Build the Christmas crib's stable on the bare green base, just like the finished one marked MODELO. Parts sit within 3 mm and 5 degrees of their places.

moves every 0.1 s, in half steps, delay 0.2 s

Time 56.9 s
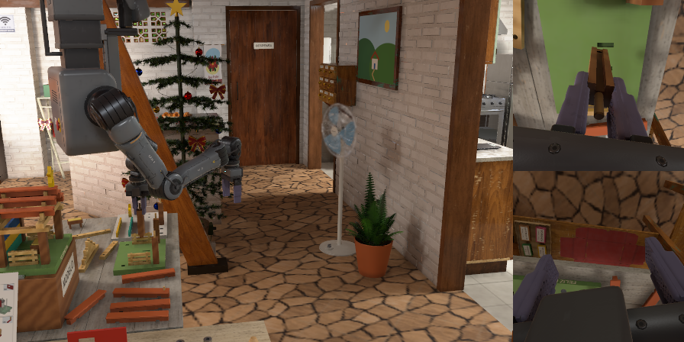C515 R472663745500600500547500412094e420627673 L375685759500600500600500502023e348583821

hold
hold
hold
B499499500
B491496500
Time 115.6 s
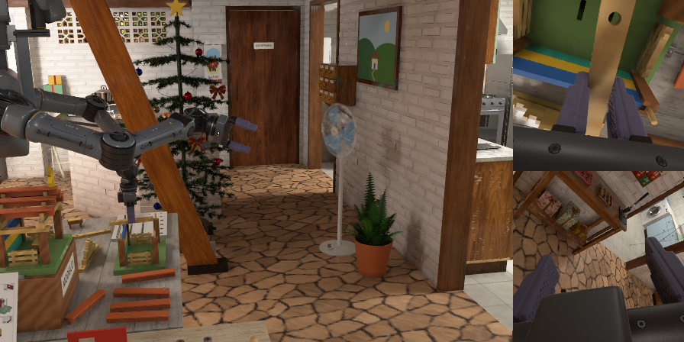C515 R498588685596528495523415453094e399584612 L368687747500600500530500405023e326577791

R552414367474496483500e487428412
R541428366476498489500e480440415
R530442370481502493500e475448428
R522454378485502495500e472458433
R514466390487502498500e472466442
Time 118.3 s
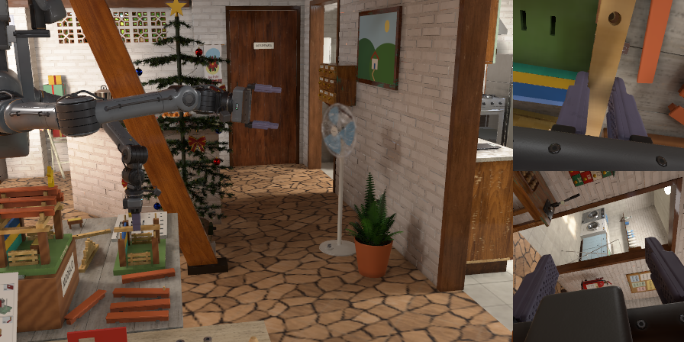C515 R516556618599510490508401488094e389553570 L379687726500600500517500401023e339580774

L500508500
L500510500
L500510500
L499510501
L499510501
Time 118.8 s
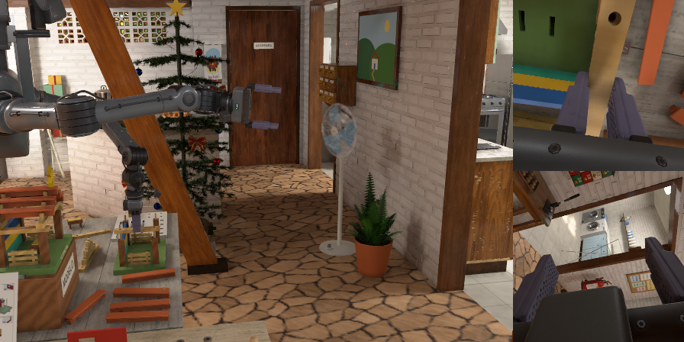C515 R516556618599510490508401488094e389553570 L379689726500600500517500401023e339581774

L500510500
L500510500
L500510500
L500510500
L500510500
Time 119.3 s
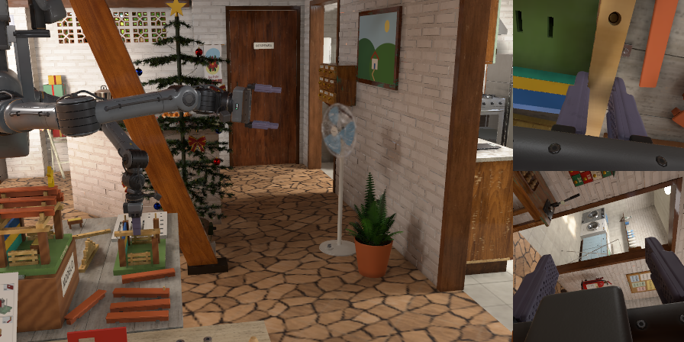C515 R516556618599510490508401488094e389553570 L379692726500600500517500401023e339583773

L500510500
L500510500
L500510500
L500510500e503502492
L500510500e502500493
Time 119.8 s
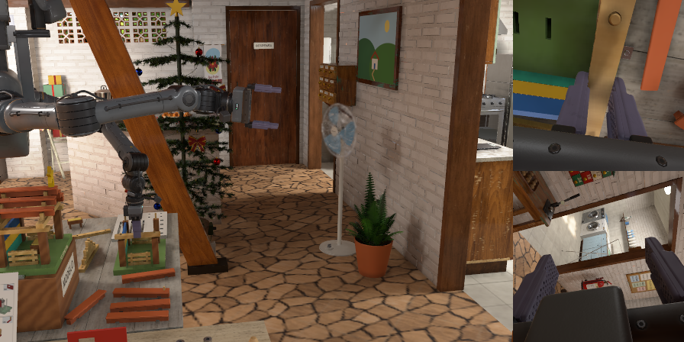C515 R516556618599510490508401488094e389553570 L379695726500600500517500401023e338584772

hold
L500502500
hold
hold
L500500500
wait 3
L500500500500500500513
hold
hold
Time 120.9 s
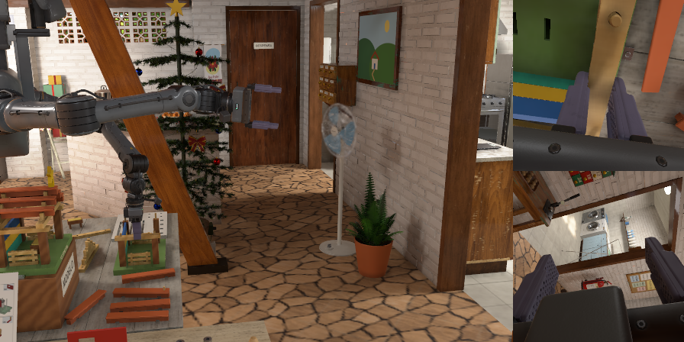C515 R516556618599510490508401488094e389552570 L379696726500600500517500401023e339585771

hold
hold
hold
L499486501
L494454508500498500500
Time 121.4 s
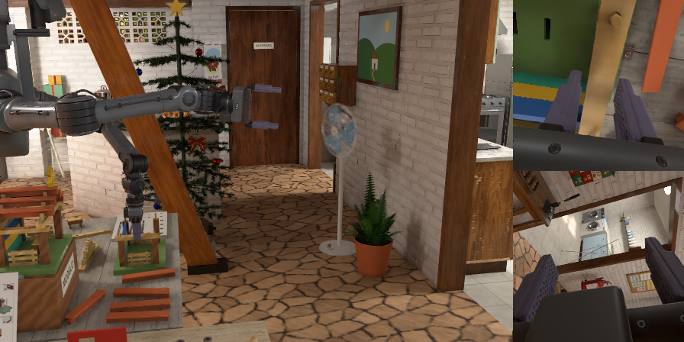C515 R516556618599510490508401488094e389552570 L379696726500600500517500401036e339585771

L480436523500496500500
L459450550500494500500
L442476567499492501503
L435504575499492501500
L434522576500492500500
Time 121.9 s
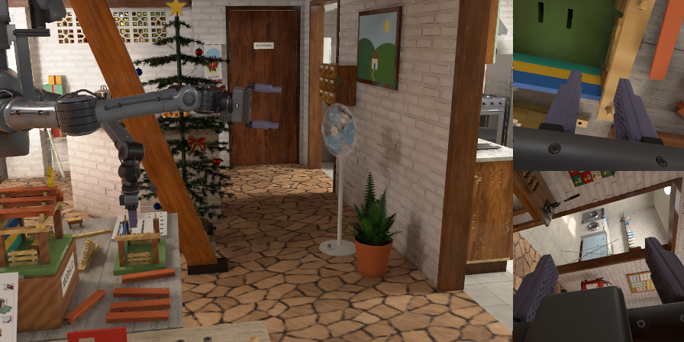C515 R516556618599510490508401488094e389552570 L373685734500600500520500402036e335578781

L434528576501492501500e438498556
L434528576501492501500
L437528576500490500500
L434530576500492500500
L435528578500492500500
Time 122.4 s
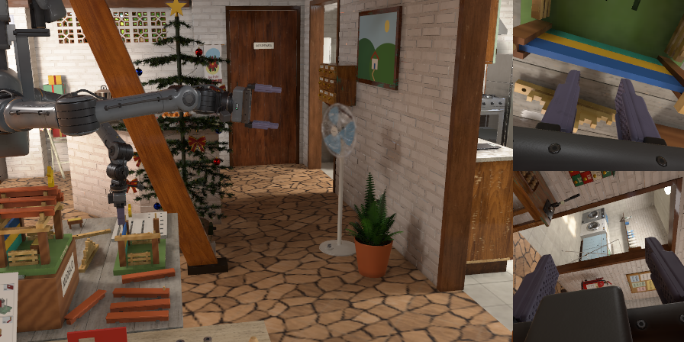C515 R516556618599510490508401488094e389552570 L354691755500600500528500404039e317577798

L437528576500492500500
L434528576500492500500e428494530
L434528576500492500500e434492525
L437528576499492499500e425498522
L437526576499492499500e418506517
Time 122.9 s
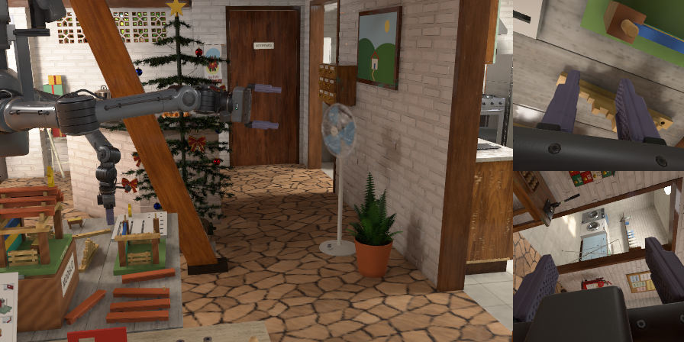C515 R516556618599510490508401488094e389552570 L336699777499600500536500407039e296577809

L434526576500490500500
L437528576501490499500
L437528576501492499500
L434528576500492500500
L435528575500492500500e452506500
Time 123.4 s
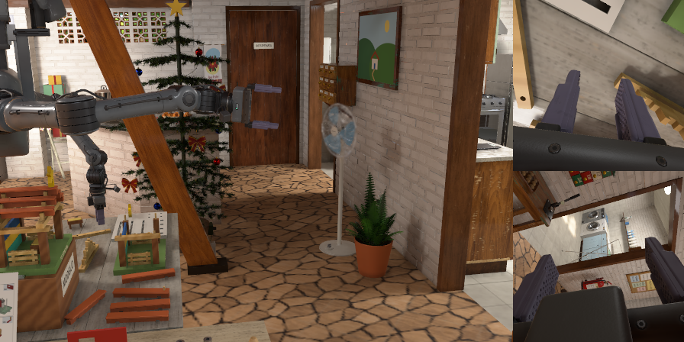C515 R516556618599510490508401488094e389552570 L318707798500600500544500410039e277577813

L437526573500492500500
L442522567500492500500
L458516552
L480510526501498499500
hold
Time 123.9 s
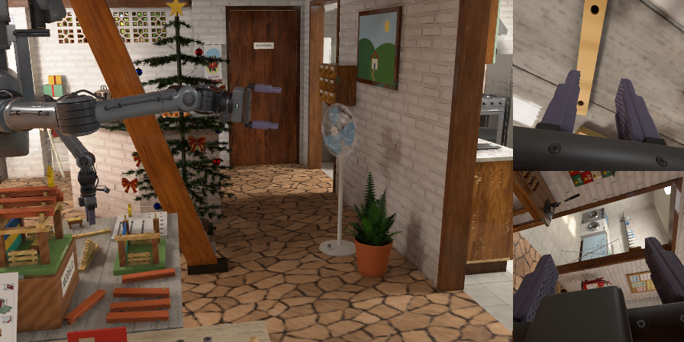C515 R516556618599510490508401488094e389553570 L301714818500600500550500414039e265578813

hold
hold
L501538499
L501574499
L502572493
